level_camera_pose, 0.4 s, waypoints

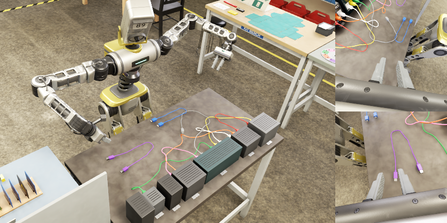R -213 1130 1094, 46 80 39, 64 0 -76, 33. L 377 1061 1680, -43 71 -56, -79 1 62, 26. Base. Camera 1289, 5 65 76, 100 -8 0
R447782524546580539564500424033 L594765670457571444421501562026 B500500500

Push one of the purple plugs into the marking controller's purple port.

R467810504534586537573500432033
